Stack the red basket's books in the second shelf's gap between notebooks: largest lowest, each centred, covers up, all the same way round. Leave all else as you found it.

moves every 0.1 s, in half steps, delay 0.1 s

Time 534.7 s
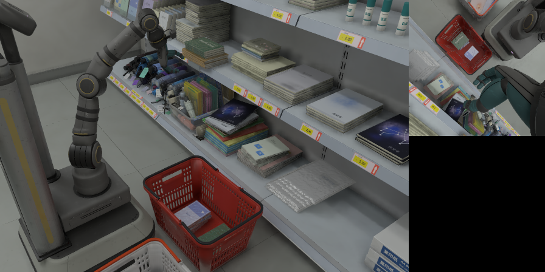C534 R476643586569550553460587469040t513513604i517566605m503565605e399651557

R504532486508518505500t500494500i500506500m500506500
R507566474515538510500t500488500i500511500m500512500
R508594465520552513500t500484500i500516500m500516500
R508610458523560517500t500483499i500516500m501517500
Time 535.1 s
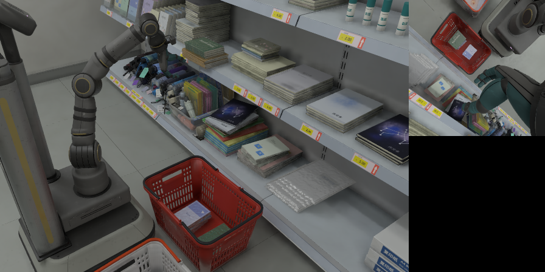C534 R478653582575550543452586485067t513500605i517580605m503579606e392650556

R509616453524566518500t500487498i500512499m501513499
R510620452527568517500t500492499
R511622450527570517500
R511624450529572518500m500501500
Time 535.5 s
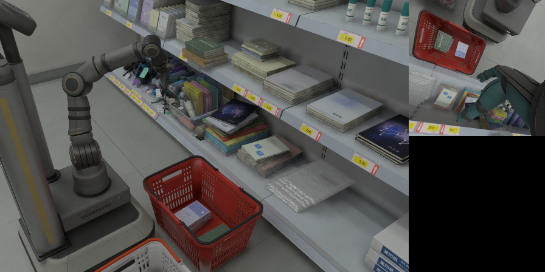C534 R479669575582552524444582513081t513489603i517588605m504589605e383653562

R513624449528572520500
R513624449528572520500
R515624450528572520500e508514524
R515624450528572520500e514510519
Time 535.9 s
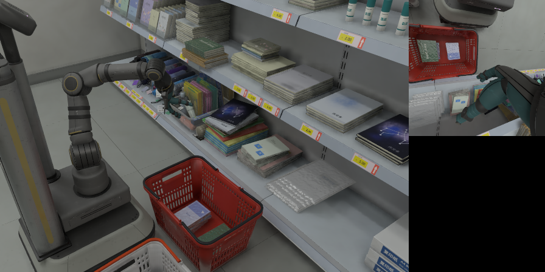C534 R482692566580560497449570550081t513489603i517588605m504590605e382656568

R516624449528572520500
R516624449528572520500
R516624449529572518500
R516624449529572518500
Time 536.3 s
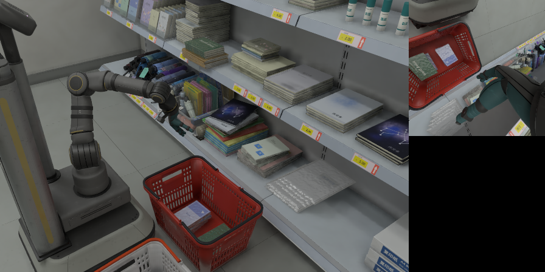C534 R484709558570569480465557574081t513489603i517588605m504590605e387657570

R516622449527572517500
R517622447528572520500
R517622447528570520500
R517624447529570518500
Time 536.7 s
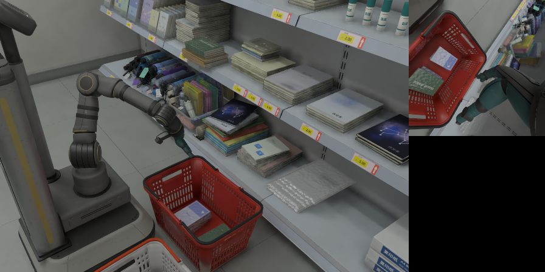C534 R486729549551579467493542590081t513489603i517588605m504590605e397657570

R517622447527570517500
R518622445527572517500
R517618447527570517500
R517616447527566517500
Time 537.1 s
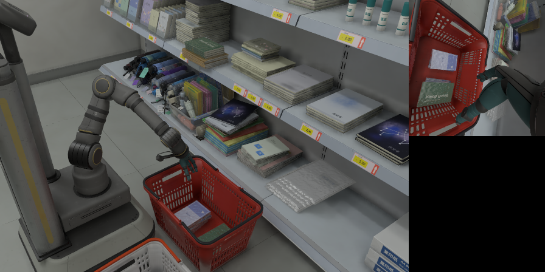C534 R489751540526590464529528591081t513489603i517588605m504590605e412662569

R516612449525564516500
R517604451524560515500
R511576464517544511500
hold
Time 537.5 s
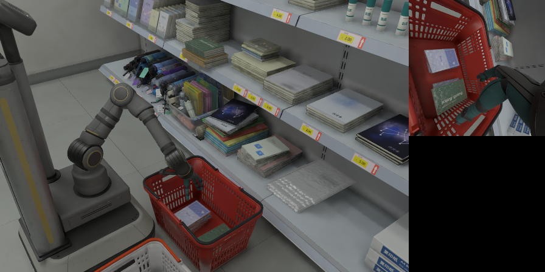C534 R490766533510595469552522583081t513489603i517588605m504590605e427670567

hold
hold
hold
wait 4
R516520494504504498500
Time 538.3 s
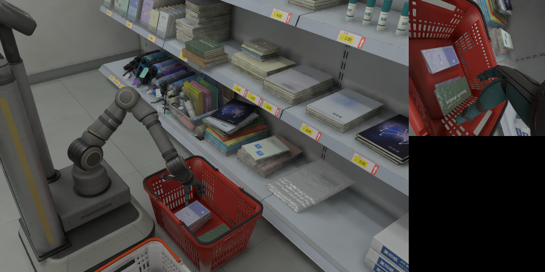C534 R490768533508595470555521581081t513489603i517588605m504590605e428671567

R533544485505508496500
R554572475509512494500
R568590468510516492500e578584471
R578604464513518491500
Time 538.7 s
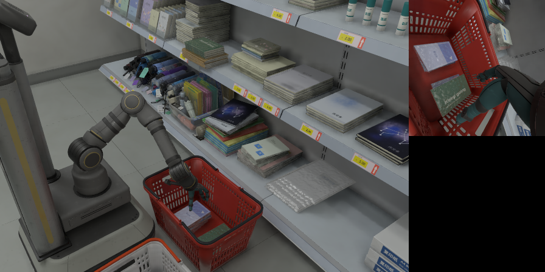C534 R499779529509596474561515578081t513489603i517588605m504590605e437679564

R582612460513520491500
R585616459514520490500
R585616459512520489500
R584614461512520489500
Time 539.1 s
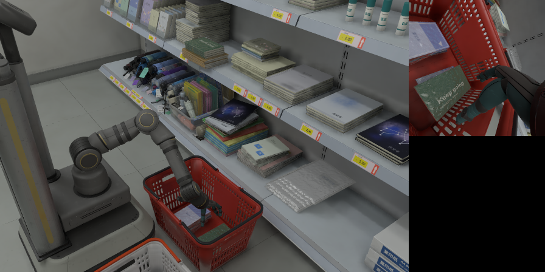C534 R511794524510597479569509572081t513489603i517588605m504590605e448696555

R580610463512520489500
R571598467511518490500
R560582472510516492500
R540554483
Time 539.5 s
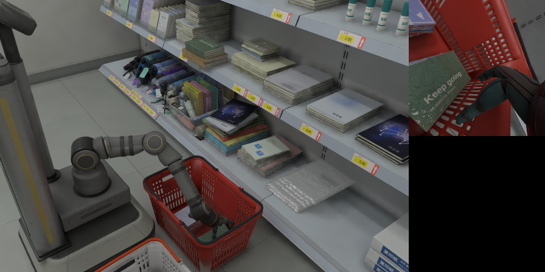C534 R522811519513598484576501565081t513489603i517588605m504590605e453712544

R523528491
hold
hold
hold
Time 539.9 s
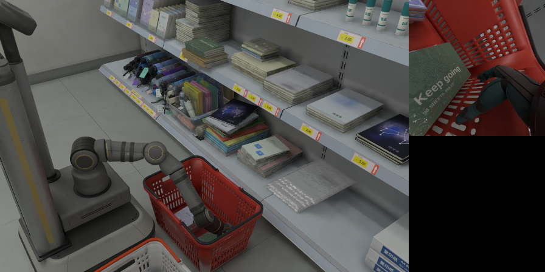C534 R525814517514598485577499564081t513489603i517588605m504590605e453716541

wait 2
Rm500497500
Ri498501499m499480498
Ri497501499m500457484
Ri496502499m501454464
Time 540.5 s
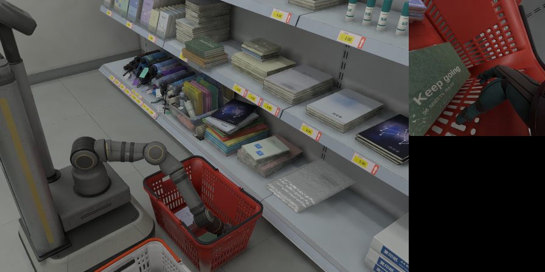C534 R525814517514598485577499564074t513489603i516586605m503566602e453716541

Rm502471463
Rm501489477
hold
Rm500499495
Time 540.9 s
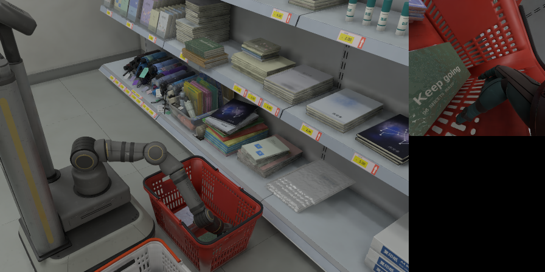C534 R525814517514598485577499564061t513489603i513589604m505536566e453716541

R500500500
R501516498
R503534495
R504554493
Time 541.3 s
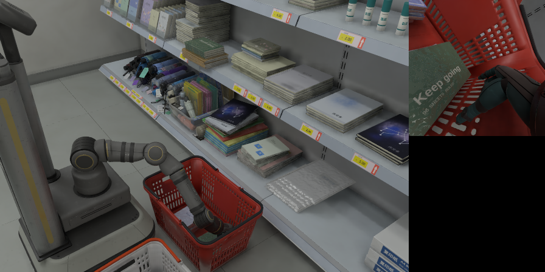C534 R525816517514598485577499564061t513489603i513589604m505536562e453718540

R504560493499500497500
R502560494
R501550498
R496534507
